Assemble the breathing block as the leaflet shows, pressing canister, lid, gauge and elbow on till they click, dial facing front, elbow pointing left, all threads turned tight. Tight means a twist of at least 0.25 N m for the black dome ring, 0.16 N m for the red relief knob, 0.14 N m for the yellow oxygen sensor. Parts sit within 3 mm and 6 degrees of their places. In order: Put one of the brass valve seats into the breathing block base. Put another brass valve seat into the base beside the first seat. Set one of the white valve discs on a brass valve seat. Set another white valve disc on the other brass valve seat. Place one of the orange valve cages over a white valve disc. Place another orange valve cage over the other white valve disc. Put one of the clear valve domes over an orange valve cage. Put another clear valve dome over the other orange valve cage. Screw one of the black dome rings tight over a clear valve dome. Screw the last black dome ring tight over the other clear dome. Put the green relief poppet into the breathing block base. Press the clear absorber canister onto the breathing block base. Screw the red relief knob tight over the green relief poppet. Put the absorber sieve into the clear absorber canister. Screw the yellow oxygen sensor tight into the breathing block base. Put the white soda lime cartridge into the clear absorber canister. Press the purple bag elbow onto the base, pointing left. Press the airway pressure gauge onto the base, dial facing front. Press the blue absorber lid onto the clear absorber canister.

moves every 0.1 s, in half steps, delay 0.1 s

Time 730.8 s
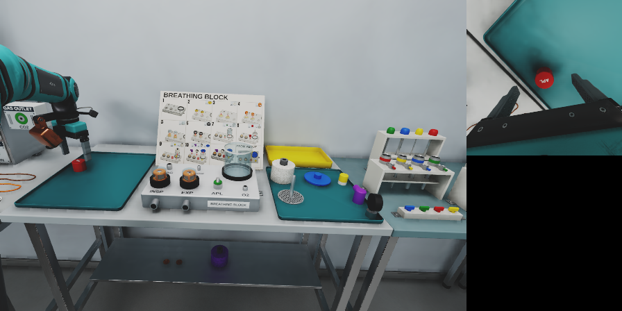C524 R366596440500600500592500461094

R502538499500500500500
R502526499
hold
R501502497
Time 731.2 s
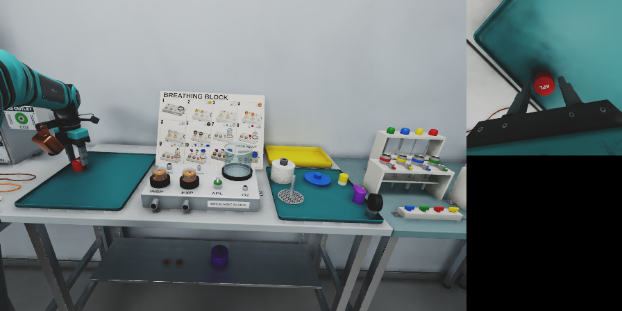C524 R366602440500600500592500461055

hold
hold
R501498497500500500481
hold
hold
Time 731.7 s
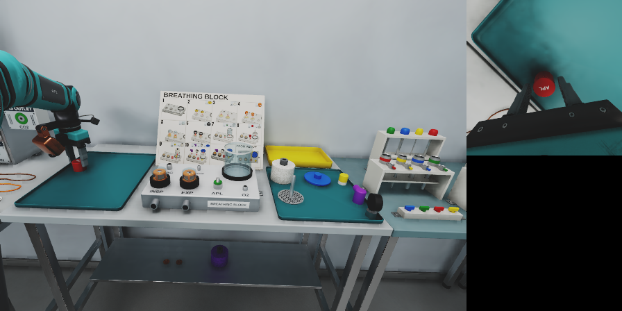C524 R366602440500600500592500462044

hold
R502480499
R502448499500500500493
R507408497500500500504
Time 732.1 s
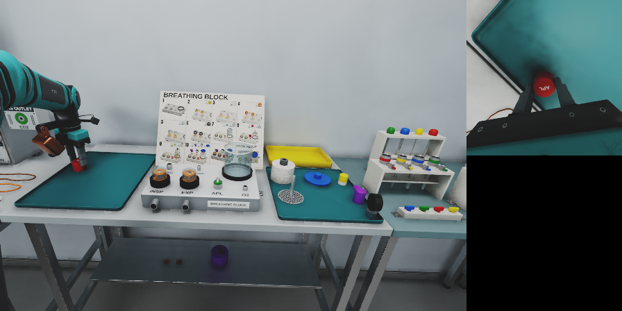C524 R366601440500600500592500462041

R520374491
R548364484500502500500
R581372475500504500500
R613398465500508500500
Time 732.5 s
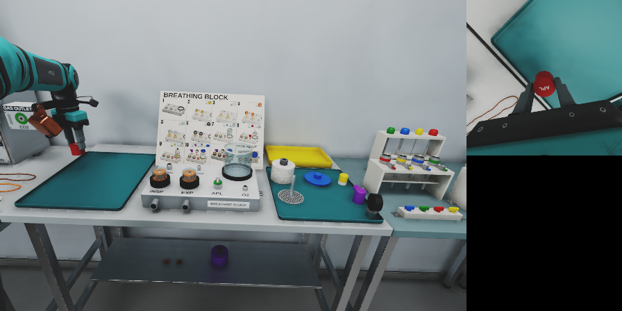C524 R370583439500600500592500461041

R638428456500508500500
R651454451500508500500
R658474450500508500500
R660488450499510498500
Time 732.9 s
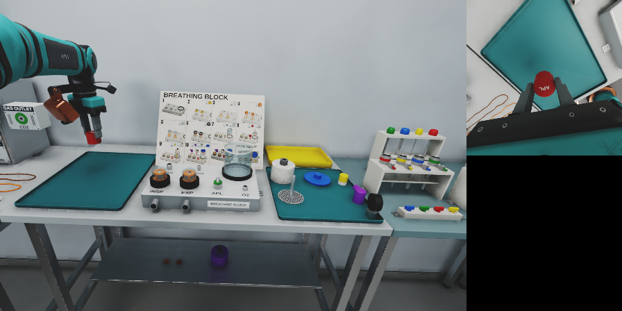C524 R392571432499600500590501457041

R660496450499510498500
R660498449499510498500
R660498449501508497500
R661498449501508497500
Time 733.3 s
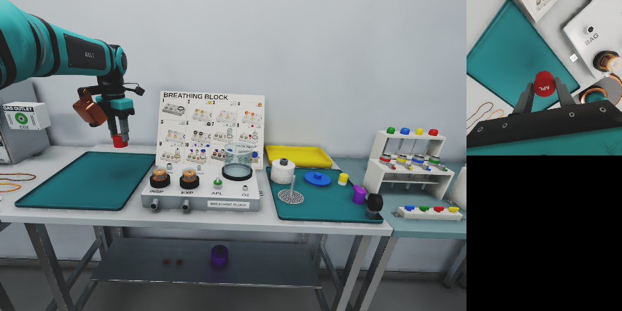C524 R418571424499600500588500453041

R661498448501508497500
R661500449499508498500
R662498449500510500500
R661498450499510498500
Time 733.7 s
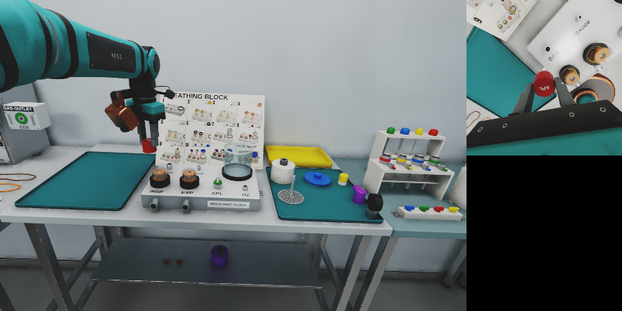C524 R444571416500600500586500449041

R660498448499510498500
R660500447501508497500
R662504448501508497500
R654512451501508497500
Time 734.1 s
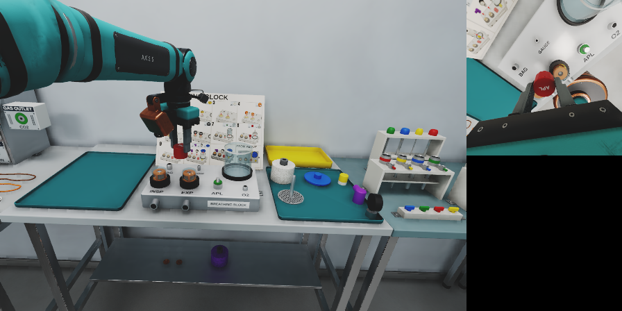C524 R469571408499600500583501445041

R645528453499508498500
R618542463499506498500
R580554475
R544548486
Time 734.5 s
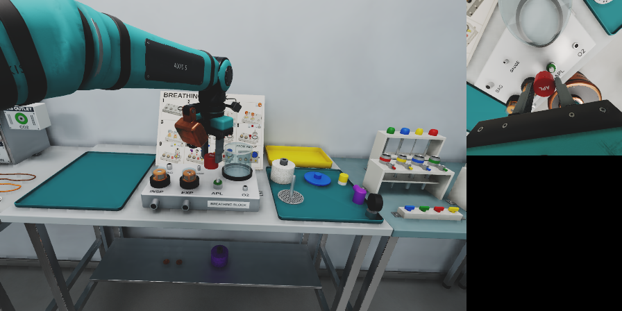C524 R491575402499600500581501441041

hold
R506512495500502500500
R500502497
hold
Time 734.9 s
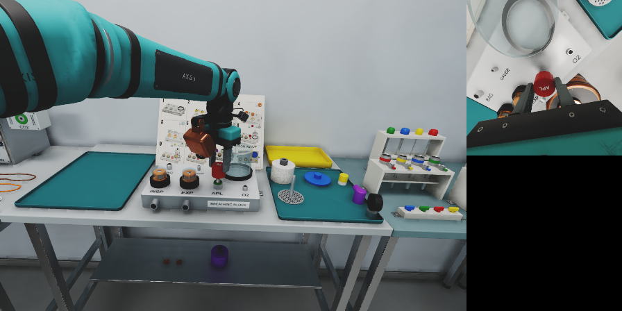C524 R495581400500600500581500441041

R499498498
hold
hold
R498496497
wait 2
R495504496
R495514496
R495524496
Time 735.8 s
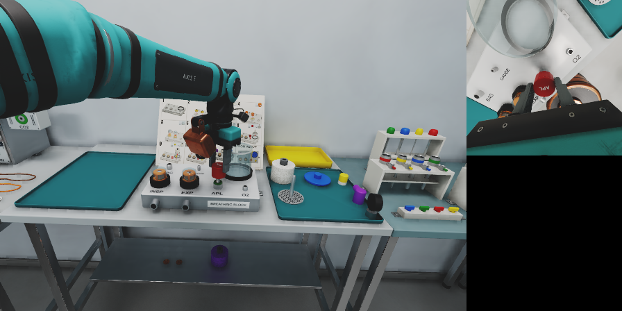C524 R495581400500600500580500440041

R498530497
R498532497
R498528497
R499518498
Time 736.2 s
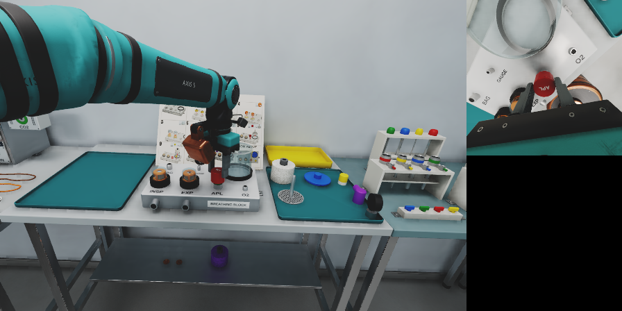C524 R495586400500600500580500440041

hold
hold
hold
R498500497502546499500
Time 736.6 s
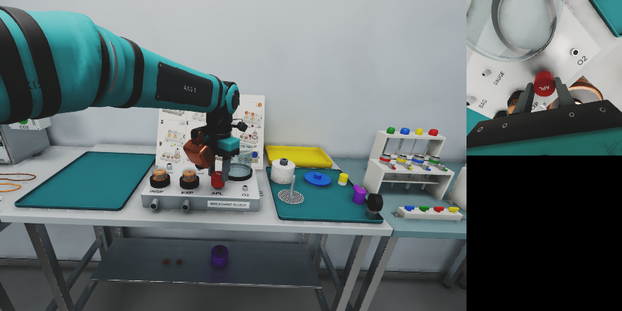C524 R495588400500600500580500440041

R498500497502592499500
R497500497500630500500
R497500497500644500500
R497500498500650500500
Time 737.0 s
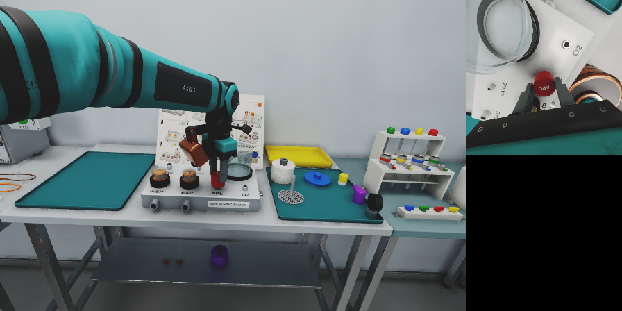C524 R495588400500600500553500415041

R496500499500650500500
R498500498500652500500
R498500498500650500500
R498500499500650500500
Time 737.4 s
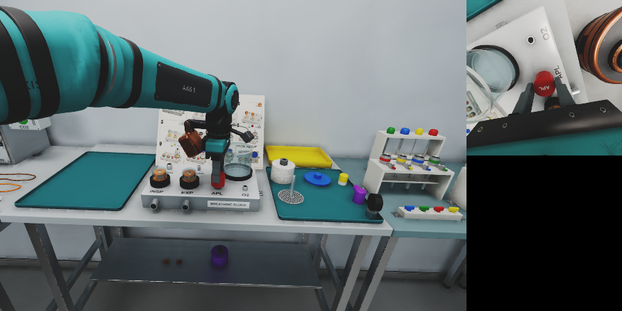C524 R495588400500600500473500404041

R497500499501650502500
R497500500501652502500
R498500499502652501500
R498500499502652501500
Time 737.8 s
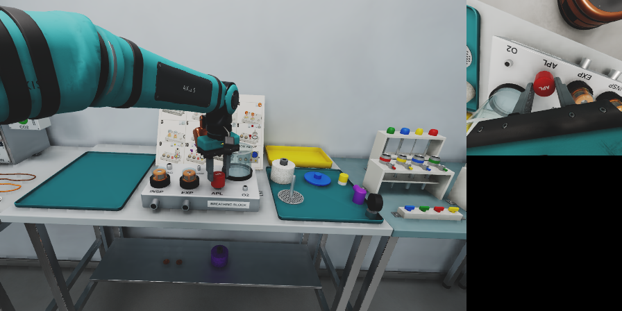C524 R495588400500600500411500455041

R498500499502650501500
R498500500502650500500
R498500498502650500500
R497500499502652499500
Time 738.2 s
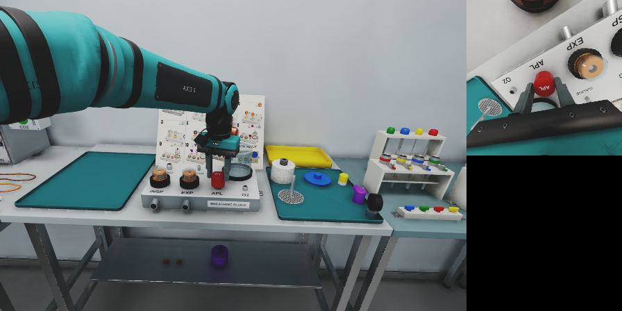C524 R495588400500600500407500536041

R497500499502652499500
R499500499500652500500
R498500499500650500500
R498500499500650500500
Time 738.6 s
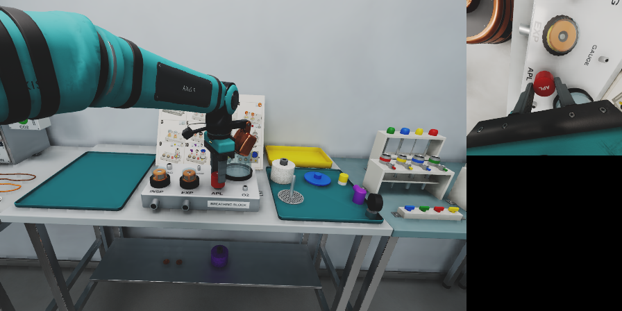C524 R495588400500600500464500593041

R498500498500650500500
R498500498500652500500
R499500498500652500500
R499500498500652500500
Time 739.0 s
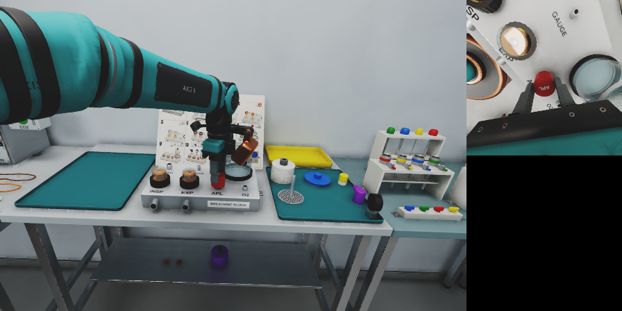C524 R495588400500600500544500590041

R499500498500650500500
R498500499500650500500
R499500497500644500500
R499500498500606500500
